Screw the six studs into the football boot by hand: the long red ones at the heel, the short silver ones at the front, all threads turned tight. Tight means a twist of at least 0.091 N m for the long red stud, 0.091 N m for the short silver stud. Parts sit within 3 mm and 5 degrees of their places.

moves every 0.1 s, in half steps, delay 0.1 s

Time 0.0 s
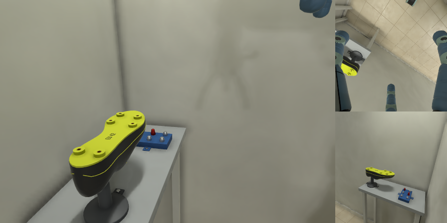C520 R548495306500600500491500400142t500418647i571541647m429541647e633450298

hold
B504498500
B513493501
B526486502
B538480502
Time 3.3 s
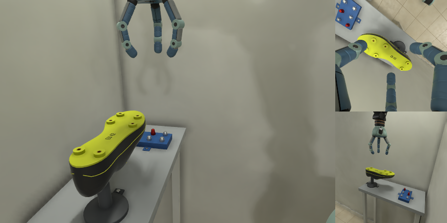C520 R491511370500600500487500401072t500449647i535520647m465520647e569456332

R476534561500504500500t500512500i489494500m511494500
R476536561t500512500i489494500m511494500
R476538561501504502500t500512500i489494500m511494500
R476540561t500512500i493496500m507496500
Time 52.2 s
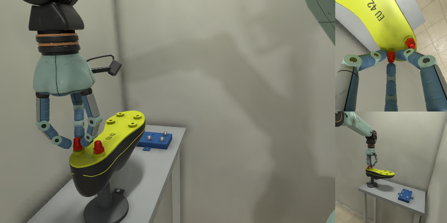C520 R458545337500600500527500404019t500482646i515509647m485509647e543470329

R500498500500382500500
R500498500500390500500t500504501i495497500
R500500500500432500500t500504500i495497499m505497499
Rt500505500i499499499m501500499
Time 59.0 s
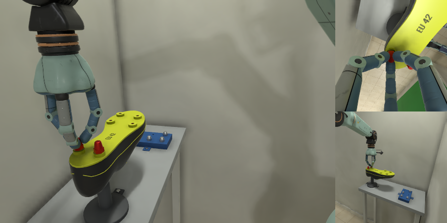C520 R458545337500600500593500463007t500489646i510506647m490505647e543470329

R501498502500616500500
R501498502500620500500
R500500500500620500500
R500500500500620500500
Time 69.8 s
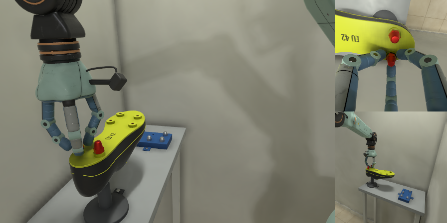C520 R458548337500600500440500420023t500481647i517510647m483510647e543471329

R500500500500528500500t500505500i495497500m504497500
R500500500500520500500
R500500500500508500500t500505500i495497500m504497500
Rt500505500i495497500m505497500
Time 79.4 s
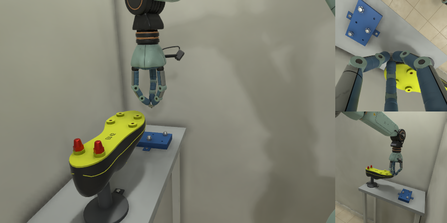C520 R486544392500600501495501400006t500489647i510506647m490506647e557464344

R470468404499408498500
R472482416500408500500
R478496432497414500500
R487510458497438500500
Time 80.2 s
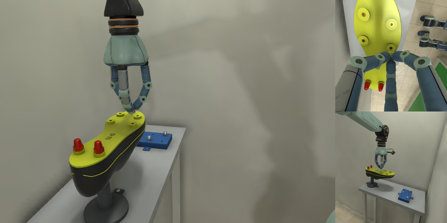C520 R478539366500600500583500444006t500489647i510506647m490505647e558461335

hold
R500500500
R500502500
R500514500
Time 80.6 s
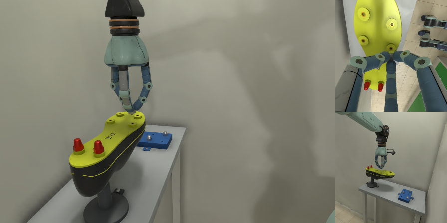C520 R478540366500600500583500444006t500489647i510506647m490505647e558461335

R500524500
R500524500
R500518500
R500514500
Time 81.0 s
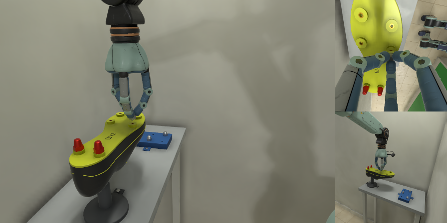C520 R478544366500600500583500444006t500489647i510506647m490505647e557462336

R500510500
hold
hold
R500502500500550500500t500509495i489493493m511493493
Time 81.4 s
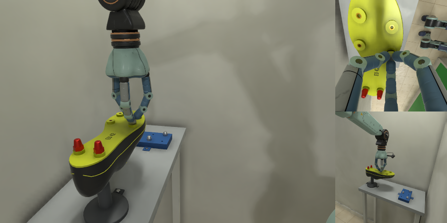C520 R478546366500600500583500444006t500489647i510505647m490505647e557462336

R500502500500600500500t500510495i488492492m512493492
R500502500500618500500m512492492
R500502500500620500500
R500502500500620500500m511492493
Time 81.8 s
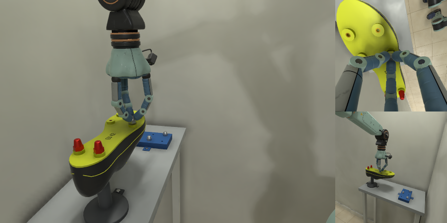C520 R478546366500600500527500404006t500489646i510505647m491505646e557462336

R500502500500618500500
R500502500498620501500
R501502502498620501500
R501502502500620500500
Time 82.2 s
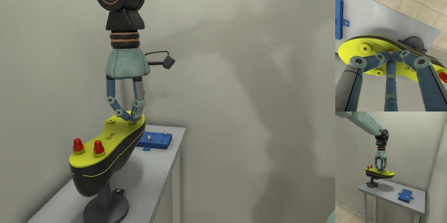C520 R478546366499600500442500419006t500489646i510505646m491505646e557462336

R500502500499618498500
R500502500498618501500
R500502500500620500500
R500502500500620500500
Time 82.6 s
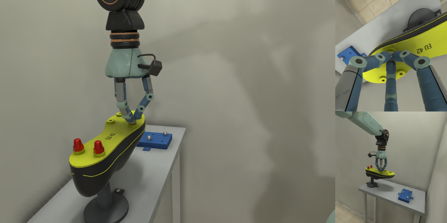C520 R478546366500600500400500495006t500489646i510505647m491505646e557462336

R500502500500618500500
R500502500498620501500
R500502500498620501500
R500502500500618500500
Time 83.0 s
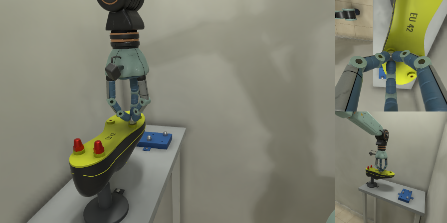C520 R478546366500600500434500575006t500489646i510505646m491505646e557462336

R500502500500620500500
R500502500500618500500
R500502500500618500500
R500502500501620502500
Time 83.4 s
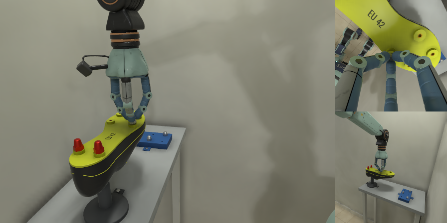C520 R478546366500600500518500598006t500489646i510505646m491505646e557462336

R500502500501620502500
R500502500500620500500
R500502500500618500500
R500502500500618500500
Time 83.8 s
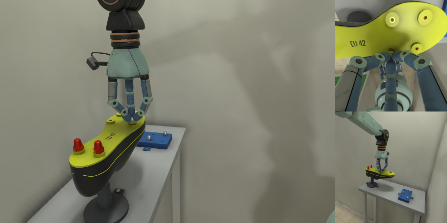C520 R478546366500600500589500546006t500489646i510505646m491505646e557462336

R500502500500610500500t500508496i491495495m508494495
R498502501500568500500t500503499i497498499m503498499
R500502500500514500500t500499500i501501500m499501500
R500502500500452500500t500497500i503501500m497501500
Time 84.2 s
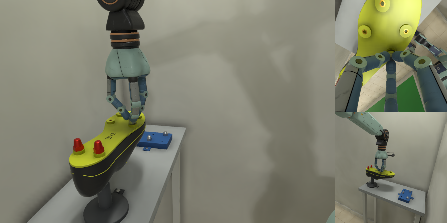C520 R478546366500600500599500486007t500489646i510505647m490506646e557462336

R500502500500404500500t500495500i504502500m496502500
R500502500500382500500t500494500i505503500m495503500
R500500500500380500500t500496500
R500500500500382500500i502502500m498501500
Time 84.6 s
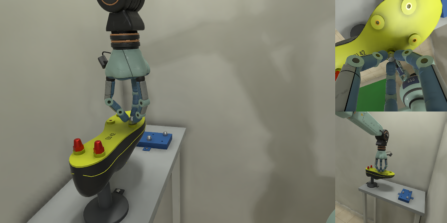C520 R478546366500600500585500553017t500483647i515508647m486508647e557462336

R498500501500380500500
R500500500500382500500i499500500
R500500500500382500500
R500500500500380500500
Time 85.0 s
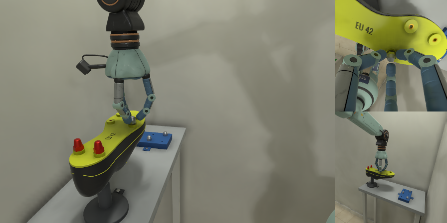C520 R478546366500600500523500597020t500482647i516509647m485508647e557462336

R500500500500382500500
R500500500500382500500
R500500500502380499500
R500500500502382499500
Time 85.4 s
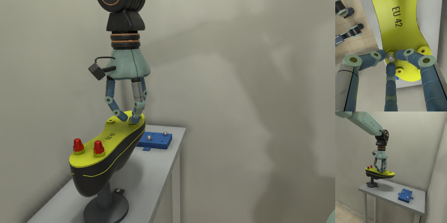C520 R478546366500600500429500570019t500482647i515509647m485508647e557462336

R500500500499384498500
R500500500499382498500
R500502500500382500500
R500502500500382500500
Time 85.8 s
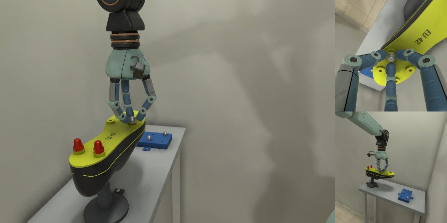C520 R478546366500600500401500489019t500482647i515509647m485508647e557462336

R500500500502382499500
R500500500502382499500
R500500500500382500500
R500500500500382500500
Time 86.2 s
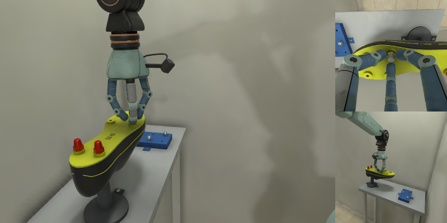C520 R478546366500600500447500415019t500482647i515509647m485508647e557462336

R500500500500382500500
R500500500500382500500
R500500500500382500500t500505500i495497500m505498500
R500500500500382500500
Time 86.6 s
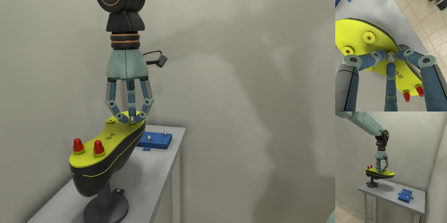C520 R478546366500600500533500406019t500482647i515509647m485508647e557462336

R500500500502390499500t500505500i495497500m505498500
R500500500500432500500t500505500m505497500
R500500500500476500500t500502499i496497498m503498498
R500502500500496500500t500505497i492494495m508496496
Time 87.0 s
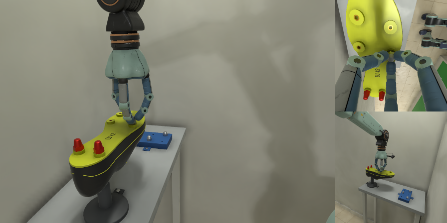C520 R478546366500600500583500444011t500487647i511507648m489506648e557462336

R500502500m508496495
Rt500505497m507497496
R498500501500508500500
R498502501500550500500
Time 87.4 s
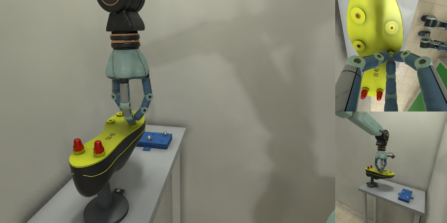C520 R478546366500600500583500444008t500488646i510506647m490506646e557462336

R500502500500594500500m505498497
R500502500500614500500i493496496m504497498
R500502500500620500500
R500502500500620500500
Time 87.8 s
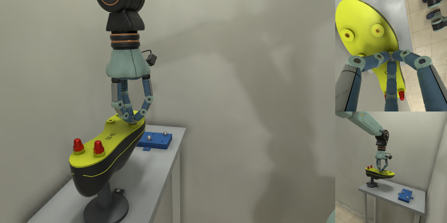C520 R478546366500600500527500404008t500488646i511505646m491507646e557462336

R500502500500618500500
R500502500500620500500i492498496m504495497
R500502500500618500500
R500502500500618500500
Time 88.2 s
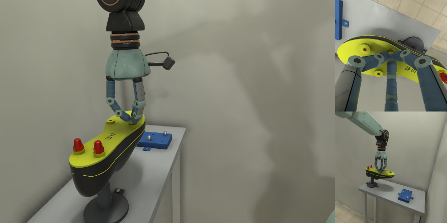C520 R478546366500600500441500419008t500488646i510505646m490507646e557462336

R500502500500618500500
R500502503500618500500
R501502502500620500500
R500502500500620500500
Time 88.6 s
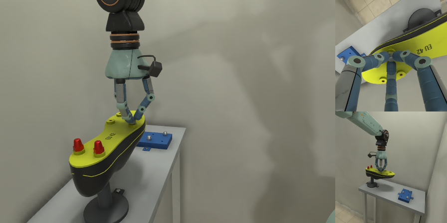C520 R478546366500600500400500495008t500488646i510505646m490506645e557462336

R500502500500620500500
R500502500500620500500
R501502502500620503500
R501502502500618503500
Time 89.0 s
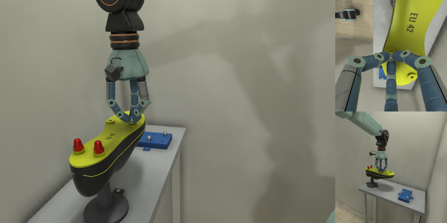C520 R478546366501600500427500568008t500488646i510505646m490506646e556462336

R500502500500618500500
R500502500500618500500i492498496m504495498
R500502500500618500500
R500502500500620500500
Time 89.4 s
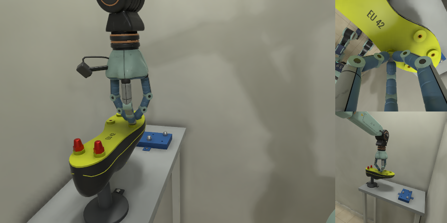C520 R478546366500600500518500598008t500488646i510505646m490506646e557462336

R500502500500618500500
R500502500500620500500
R500502500501618502500
R500502500501620502500i492498497
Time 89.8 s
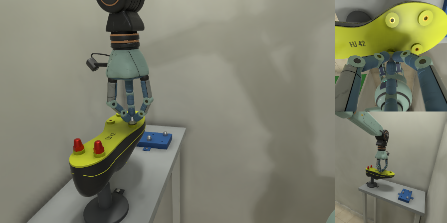C520 R478546366500600500588500547008t500488646i510506646m490506646e557462336

R500502500498612501500t500503499i494499498m503496498
R500502500500566500500t500501499i498499499m501499499
R500502500500512500500t500499500i501500500m499501500
R499502498500452500500t500497500i503501500m497502500
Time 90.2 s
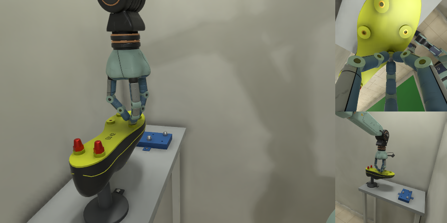C520 R478546366500600500599500486008t500487646i510506646m489506646e557462336

R500502500500404500500t500497500i503502500
R500502500500384500500
R498500501500382500500
R500500500500382500500
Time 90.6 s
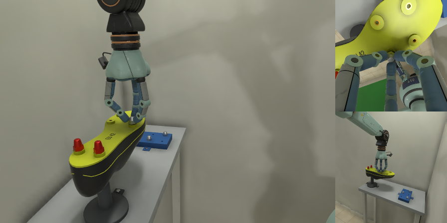C520 R478547366500600500585500553015t500484646i513508646m487508646e557462336

R500500500500382500500i501501500m499501500
R500500500500380500500t500499500i502501500
R500500500500380500500t500499501m499501501
R500500500500382500500m499500501
